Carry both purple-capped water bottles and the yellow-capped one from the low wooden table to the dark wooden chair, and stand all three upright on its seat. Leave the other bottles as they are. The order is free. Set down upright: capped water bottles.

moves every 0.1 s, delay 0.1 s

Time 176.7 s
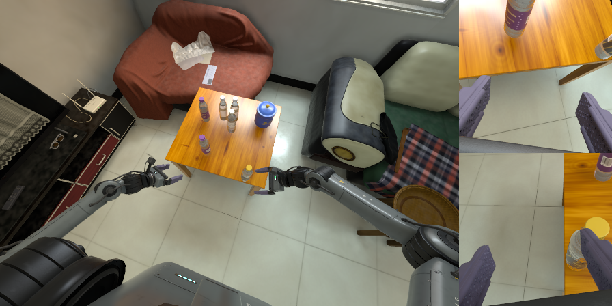C568 R531686292427568506509500600094e613594233 L428693307550574545578484440094e360607217 E519567

hold
R500496502500504499500 L500490505500499500500
R499489504500509499500 L499475513500498500500
R498483505500513498500 L499463519501497500500
R498481506500515497500 L499457523501496500500
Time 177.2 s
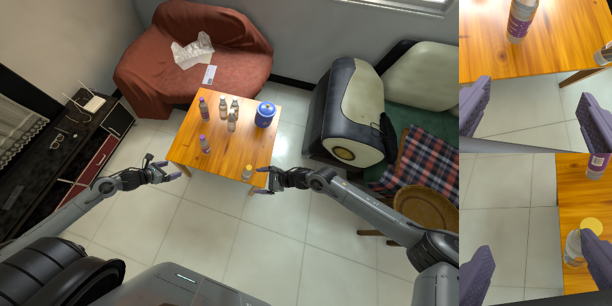C568 R531682293430570515521500598094e616593229 L428683312548574547580484442094e357604219 E519567

R499479507500517497500 L500455524501495499500
R498477508500518498500 L502455525501495499500
R498476508500519499500 L504456526502494500500
R499474508501520499500 L507456528503494501500
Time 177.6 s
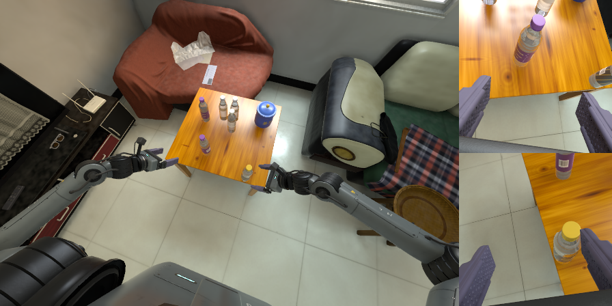C568 R530672296439572533546499589094e620591223 L429663323545573552585485449094e354599226 E519567

R499472508502522499500 L511458528504493501500
R498471509502523500500 L514461528504493500500
R498470509503523501500 L518466527505493501500
R499470509504523502500 L522470527506492501500
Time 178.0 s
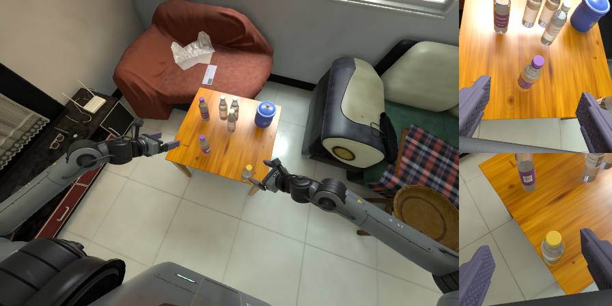C568 R530659300454571554574496568094e622591220 L435646335538570561590489457094e354595240 E519567

R499471508504522503500 L525477524506492501500
R499474508504519503500 L524484520505493502500
R499475507504518503500e497500508 L524488518506493502500e520527525
R500474507505519504500e495501510 L529491518507492502500e531548518
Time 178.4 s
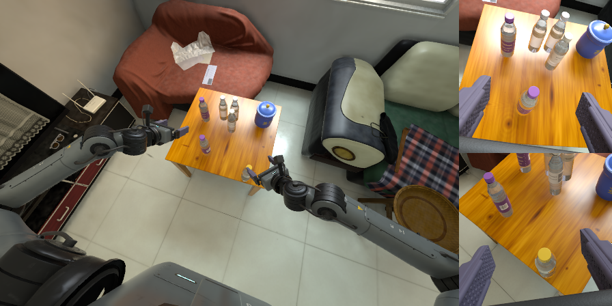C568 R529647304470565570591497542094e621591221 L445638345528564571594495468094e359597255 E519567

R500473506506519504500 L535495517507492502500
R500476506506517503500 L531496516507493502500
R499481505505513503500 L523497512505495501500
R499490502502507502500 L512498506503497501500
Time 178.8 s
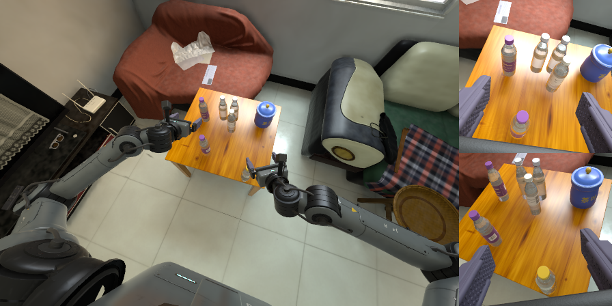C568 R529637306486558580599500517094e618594226 L458636351519558579597500477094e372614262 E519567

R499497500
hold
hold
hold
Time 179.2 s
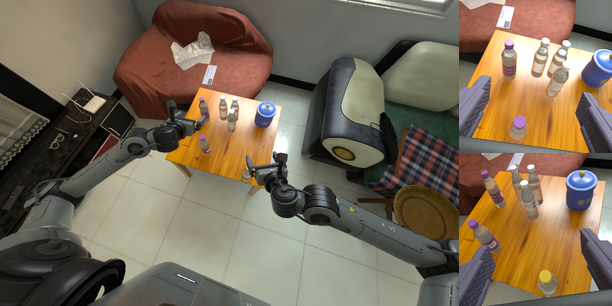C568 R529636306487558581599500515094e617594226 L459636352518557580598500478094e373614263 E519567

hold
R500501500 L500502500
R500505500e501503500 L500505500e500506500
R500510500e501509500 L500510500e501513500
R500515500e500516500 L500515499e501518500
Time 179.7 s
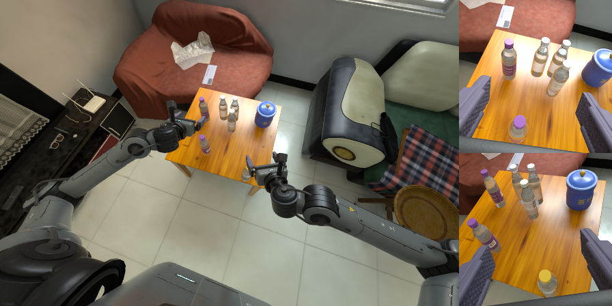C568 R529636306487558581599500516094e617594227 L459636352518557580598500478094e373614263 E519567

R500520500e500520499 L500520499e500519500
R500525500e501521499 L500524500e498518500
R500526500e501520498 L500527500e497517500
R500523500e501519499 L500523500e498518500
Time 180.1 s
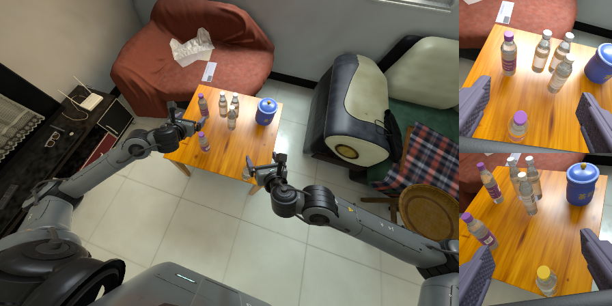C568 R529638306487558581599500516094e617594226 L459638352518557580598500478094e372613263 E519567

R500520500e500519500 L500520500e500520500
R500519500e500520500 L500518501e501521500
R500519500e500520500 L500519500e500520500
R500519500e500520500 L500519500e500520500
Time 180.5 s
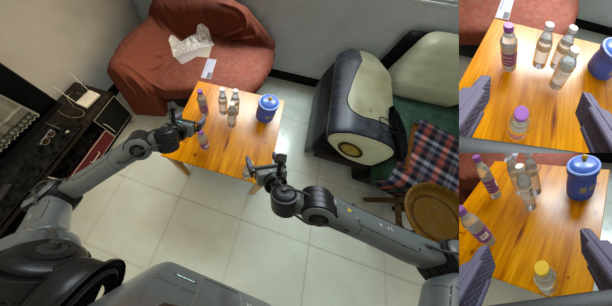C568 R529638306487558581599500516094e617594226 L459638352518557580598500478094e372613263 E519567

R500520500e500520500 L500520500e500520500
R500521500e500520500 L500521500e500520500
R500519500e500520500 L500520500e500520500
R500519500e500520500 L500520500e500520500
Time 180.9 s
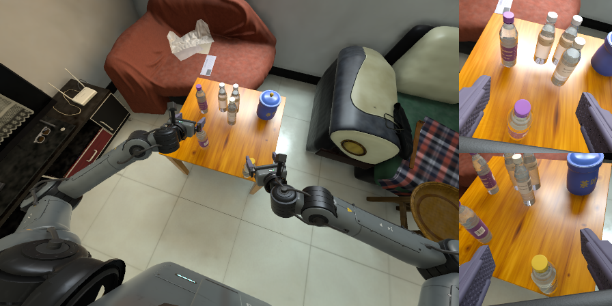C568 R529638306487558581599500516094e617594226 L459638352518557580598500478094e372613263 E519567

R500520500e500520500 L500520500e500520500
R500521500e500520500 L500520500e500520500
R500520500e500520500 L500519500e500520500
R500518500e500520500 L500518500e501521500
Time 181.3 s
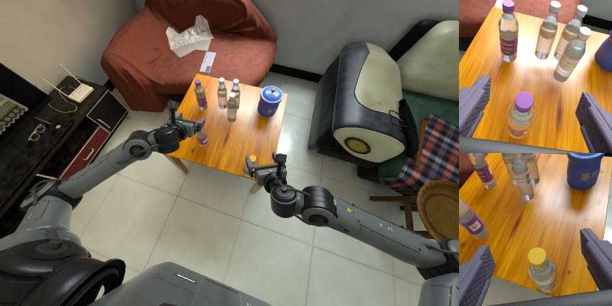C568 R529638306487558581599500516094e617593226 L459638352518557580598500478094e372612263 E519567

R500519500e500520500 L500519500e500520500
R500520500e500520500 L500520500e500520500
R500520500e500520500 L500520500e500520500
R500518500e500519500 L500518500e501521500
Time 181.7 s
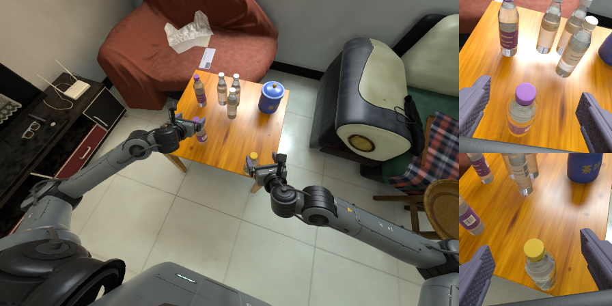C568 R529638306487558581599500516094e617594226 L459638352518557580598500478094e372613263 E519567

R500514500e500519501 L500514500e503522501
R500508500e500514501 L500509500e503517501
L500503500
R500501500
